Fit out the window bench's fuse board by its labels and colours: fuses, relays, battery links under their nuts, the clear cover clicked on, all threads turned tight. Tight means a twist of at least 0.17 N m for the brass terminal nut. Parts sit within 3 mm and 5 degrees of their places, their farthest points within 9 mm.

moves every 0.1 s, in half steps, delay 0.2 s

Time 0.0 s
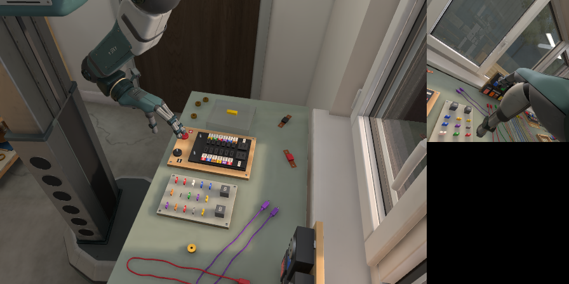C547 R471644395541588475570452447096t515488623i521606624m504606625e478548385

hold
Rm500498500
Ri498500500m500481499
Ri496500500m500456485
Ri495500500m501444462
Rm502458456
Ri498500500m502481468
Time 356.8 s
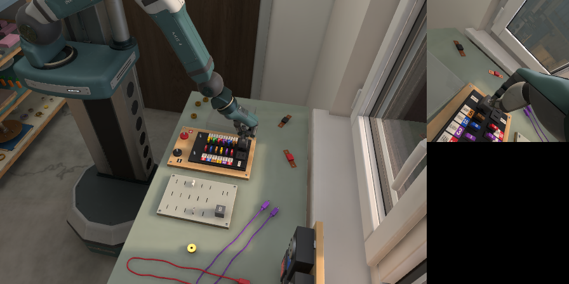C547 R527687431499600502597502476000t515540624i517551625m506544568e452560443

R498514499
R497514501
R496516500t501506498i501495498
R496522500t501510496i502490496m500500499
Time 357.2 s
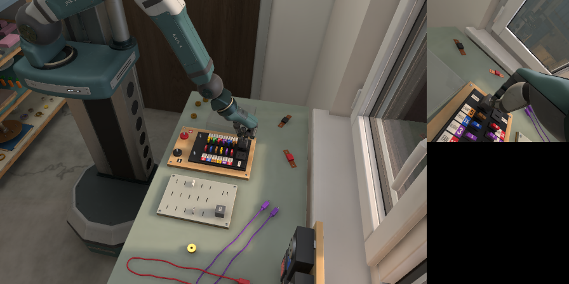C547 R527688431499600502597501476000t515539624i517551625m506544568e453561443

R494526499t501513496i502489496m500500497
R489532500
R489534500i501489496m500500497
R489536500t502510497i502490496m500501498
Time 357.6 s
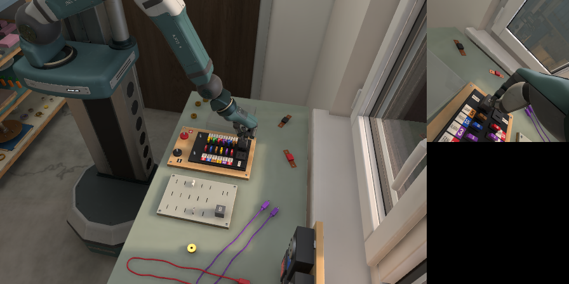C547 R527689431500600502597500476000t515539624i517549625m506544566e453561443

R489536500i502490496
Rt503511496i502488495m500501499
R490534502
R491526500m500500499
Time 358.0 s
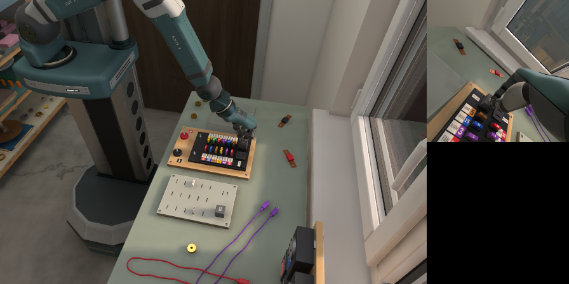C547 R527689431501600502597500476000t514541624i517551625m506545564e454562443

R494518499
R496508498
R498496499
R501480498
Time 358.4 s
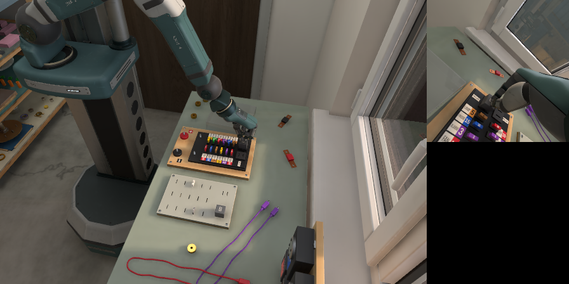C547 R527689431500600502597500476000t514541624i517551625m507545563e453562443

R501468498t502511496
R500468500
R500476500
hold
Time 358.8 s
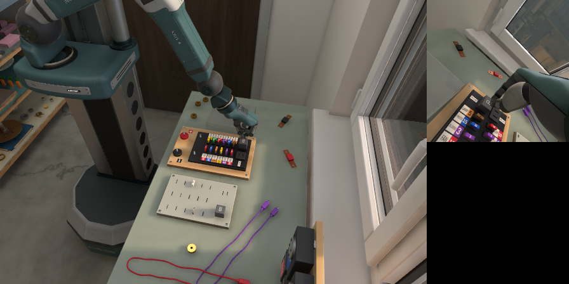C547 R527685431499600502597502476000t514541624i517550625m507545563e452559443

hold
hold
Rt501502499i501497499m500501499 B503500500
Rm500500501 B512500500
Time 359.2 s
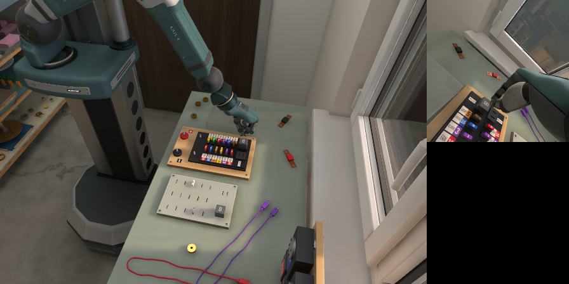C547 R527683431499600502597502476000t514541624i517550625m507545563e451557444

Ri501497499m500499503 B525500500
Rt501503499i501497499m500499504 B538500500
B548500499
Rm500500502 B556500499
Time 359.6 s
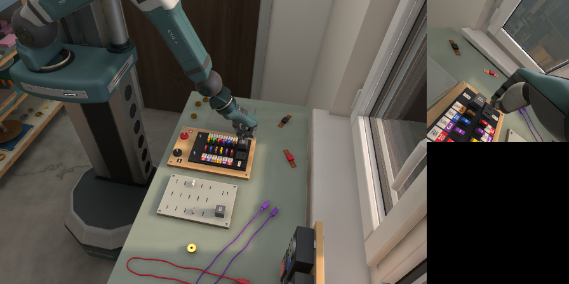C547 R526683424499600502597502476000t514540624i517551625m507544565e450557439

B562500499
Rm500500501 B565500500
B563500500
B559500500
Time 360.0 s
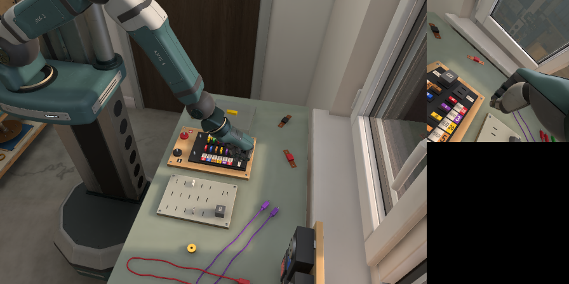C547 R520683399499600502597502476000t514540624i518551625m506544567e445557416

B553500499
Ri500498499 B545500499
B534500500
Rt501502499 B521500500
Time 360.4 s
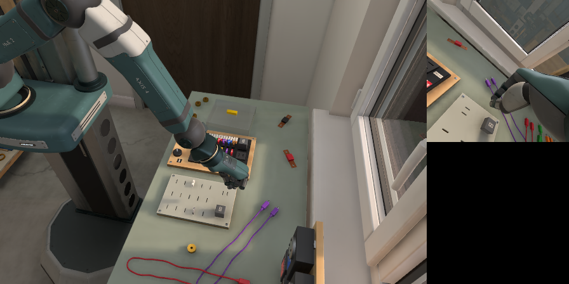C547 R515683375499600502597502476000t514540624i518551625m506544568e439557391

hold
hold
R499500502 B500500500
R489508500t500500499i500501500m500500501
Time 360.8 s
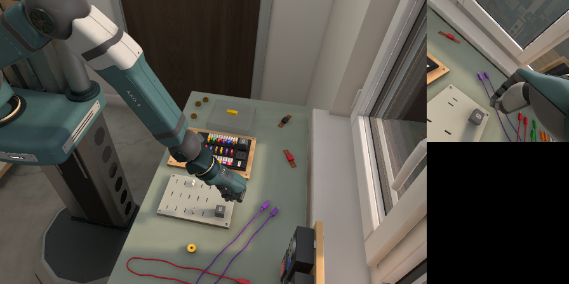C547 R513683368499600502597502476000t515540624i517551625m506544568e437557381

R477518498498498499500t500490501i499511502m500499504
R470530504t500481501i498522501m500500505
R470536504497498497500t500480501i498522500m500500505
R478540499
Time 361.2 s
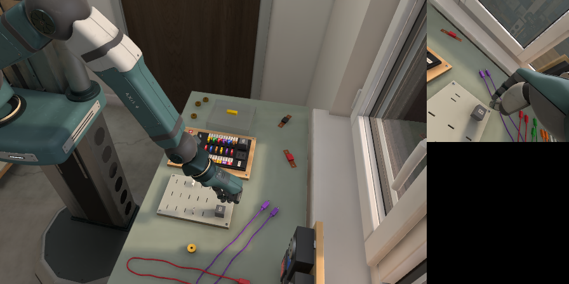C547 R510686368499600501597501477000t515535624i517557626m506543570e437557381

R491538500
R497536501t501498500
R500534500
R500526500i500499500
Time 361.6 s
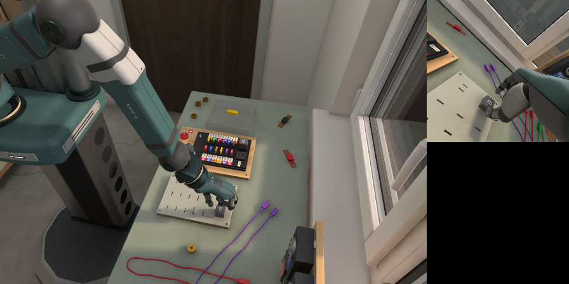C547 R506694368500600500597500477026t514518624i515575626m506544574e439561380

R500520500t500501500
hold
hold
R500500500
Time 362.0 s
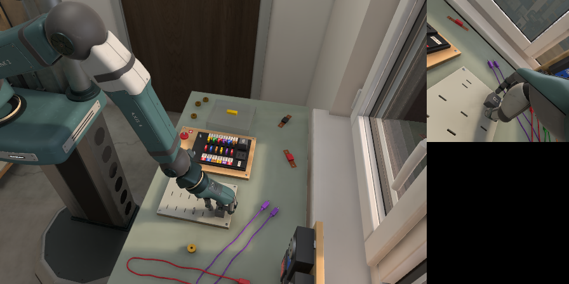C547 R506699368500600500597500477026t515519624i515575626m506544574e442567379

hold
Rt500505500i500494500
hold
Rt500505500i500494500
Rt500504500i500494500
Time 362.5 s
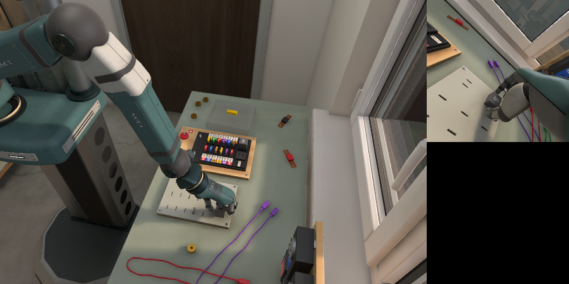C547 R506699368500600500597500477024t515520624i515574626m506544574e442567379

Rt500504500i500494500
Rt500504500i500494500
Rt500501500i500497499
Rt500504499i500494498
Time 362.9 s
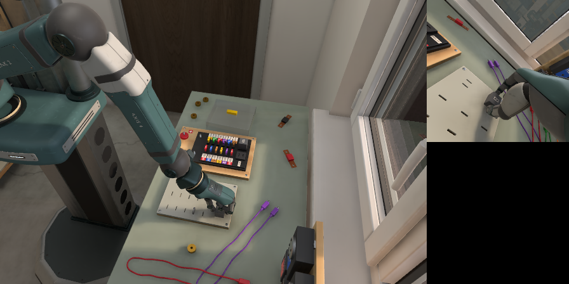C547 R506699368500600500597500477015t515525625i515566626m506544574e442567379

Rt500508498i501491497m500500497
Rt501511497i502489497
Rm500500497
Rt501511497m500500497
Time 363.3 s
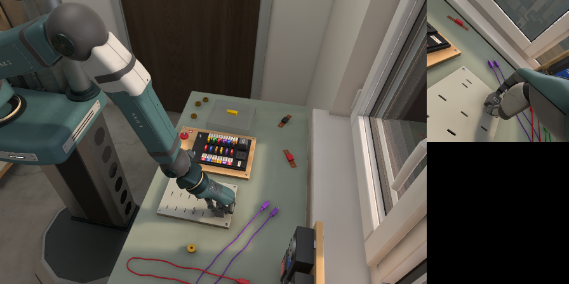C547 R507699368500600500597500477014t515525625i515564625m507544573e442567379

Ri501489497m500500497
Rm500500497
hold
R500498500t501514497i502485496m500500497
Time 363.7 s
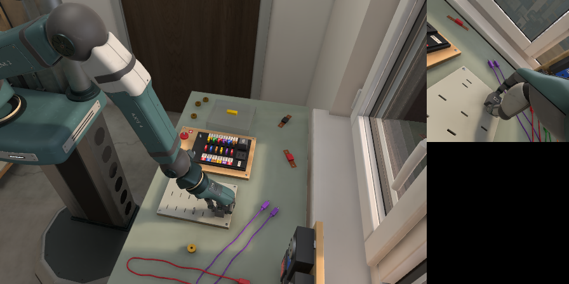C547 R507699368500600500597500477013t515526624i516564625m507544569e442567379

R500492500t502525492i504475490m500500497
R498482499t503535486i506466484
R498466499m500501498
R500452500t504535485i507466483m500501498
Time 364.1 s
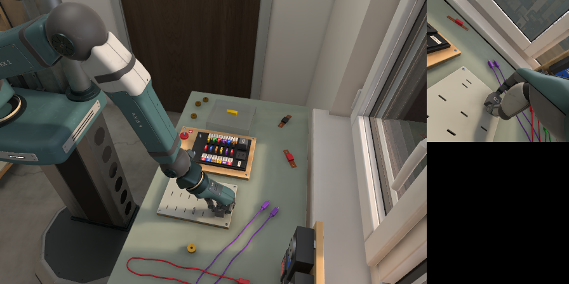C547 R507699368500600500597500477012t515527624i515564625m507544566e442566379

R515442500
R529442499
R530458500499498502500
R524476500
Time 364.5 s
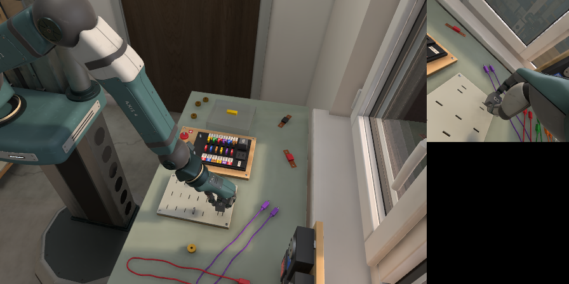C547 R508689368501600500597499477012t515528624i515564625m507545563e438559380

R513488499
hold
hold
hold
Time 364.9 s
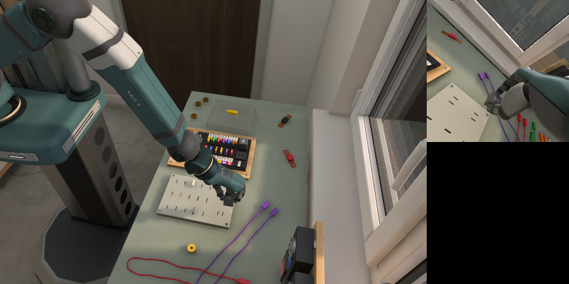C547 R513683368500600500598500478012t515528624i515564625m507545563e437557381

B497500500
B487500500
R499500502 B473500500
B459500501
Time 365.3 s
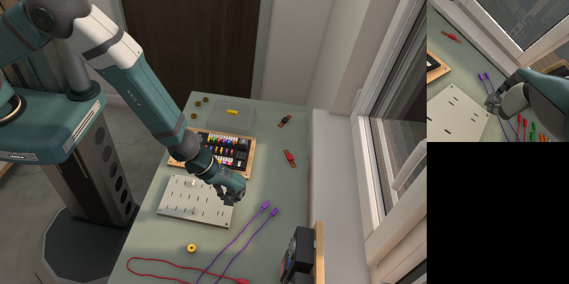C547 R513683369500600500598500478012t515528624i515564625m507545563e437557381

B449500501
B442500501
B439500500
B440500500
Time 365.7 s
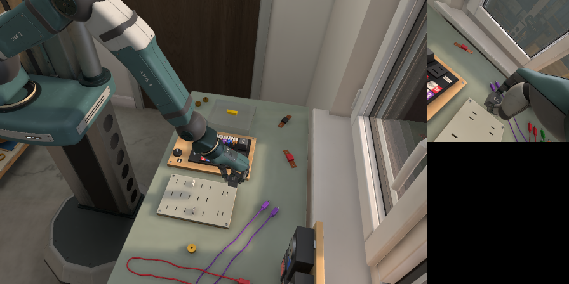C547 R517683387500600500598500478012t515528624i515564625m507545563e440557397

B444500501
B451500501
B461500500
B475500500
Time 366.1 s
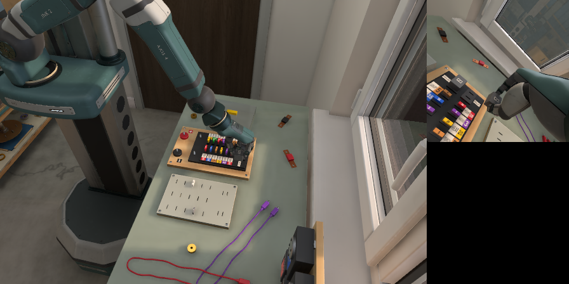C547 R523683412500600500598500479012t515528624i515564625m507545563e446557422

B489500500
hold
hold
hold
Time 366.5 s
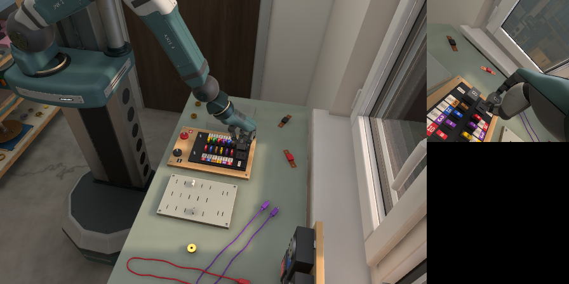C547 R524683421500600500598500479012t515528624i515564625m507545563e449557433

hold
hold
hold
R500508500
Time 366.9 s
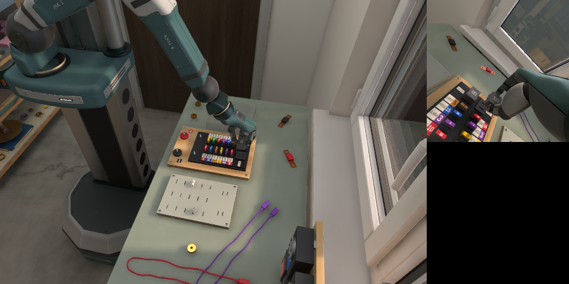C547 R524683421500600500598500479012t515528624i515564625m507545563e448557433

R500520500502502501500
R501530498503504499500
R501534498503504499500
R501528498
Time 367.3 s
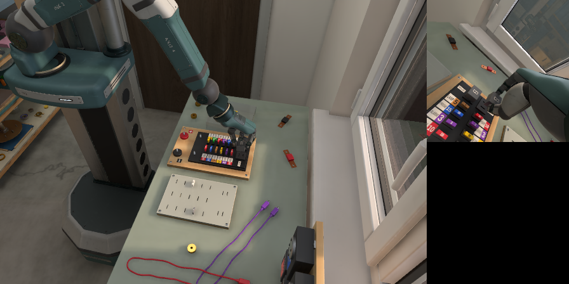C547 R524686421500600501597501478012t515528624i515564625m507545563e449558433

R500520500
hold
hold
hold
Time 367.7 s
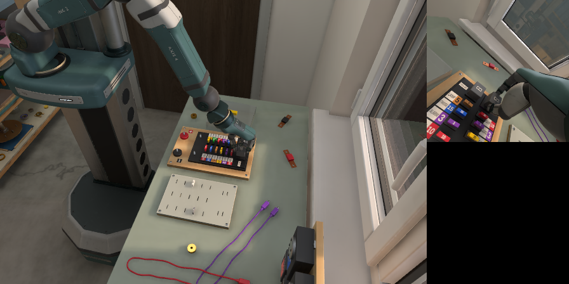C547 R525692420500600502597501476012t515528624i515564625m507545563e452563432

R500500500
R503502499
R501504498
R500504500
R500506500
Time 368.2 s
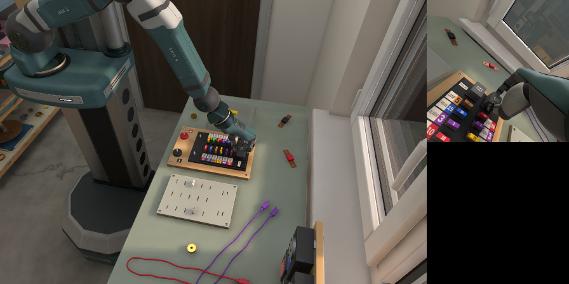C547 R525692420500600502597501476012t515528624i515564625m507545563e452563432

R498508499
R498506499
hold
hold
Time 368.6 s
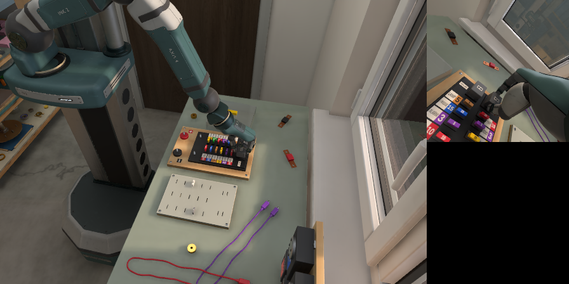C547 R525693420500600502597500476012t515528624i515564625m507545563e452564432

R497510501
R495514502
R492518503
R490524502
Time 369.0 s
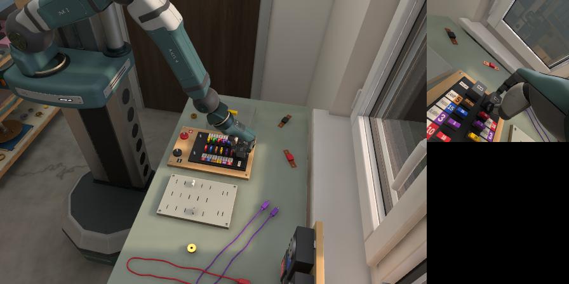C547 R525693420500600502597500476011t515528624i515564625m507545563e452564432

R488526501
R488528501
hold
R490524502
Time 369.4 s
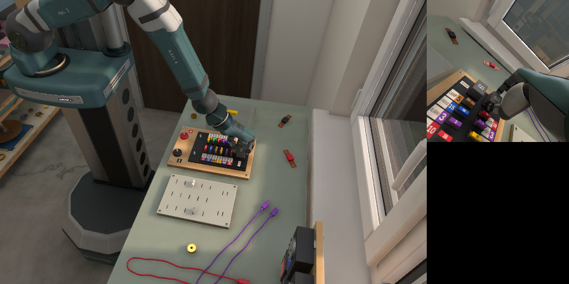C547 R524694420502600501597499476011t515529623i515565625m507545563e453565432

R493512501
R496506500
hold
hold
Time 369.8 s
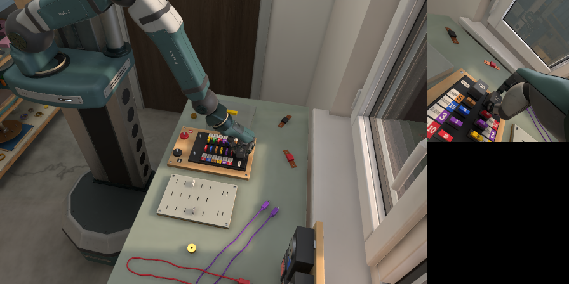C547 R524694420501600501597499476011t515529623i515565625m507545563e453565432

R497504501t503530488i506467485m500500499
R500502500t502523492i505473490
Rt501516496i503480494
R499502502t500512497i500485495
R498500504t500509498i498488497
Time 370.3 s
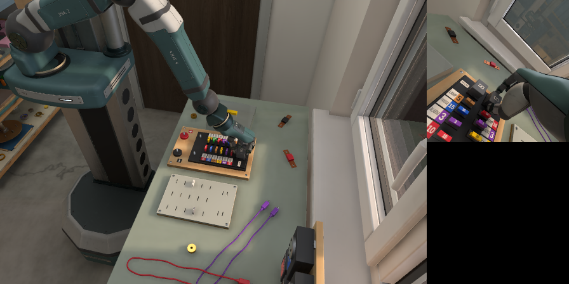C547 R525694420500600502597500476012t516528624i519565626m507545562e453565432

R498500499t501508499i500491498
R499498497500502500500t502506499i501492498m500500501
R501496498i501493498m500500502
R501494498t501505499i501494499m500499503
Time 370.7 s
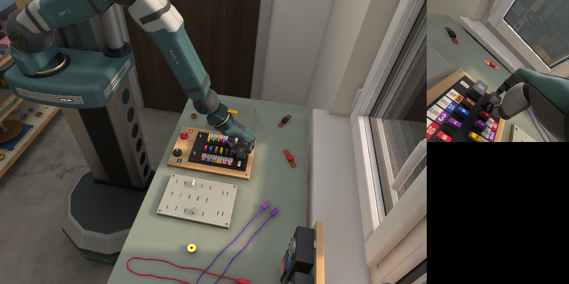C547 R525694420500600502597500476013t515527624i515565626m507545562e453565432

R499492497500500500500t501505499i500495499m500499503
R499490497t501505499m500499503
R500488500t500504499i500495499m500500503
hold
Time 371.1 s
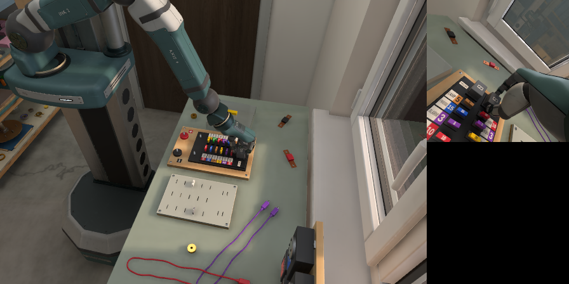C547 R525693420500600502597500476014t516526625i515565626m507544565e453564432

Rm499500502
Ri501496499
Rm500500502
Rt500503499i500497499m500500501
R500494500t500501500i500499500m501500500
R500492500t500499500i500501500m500500499
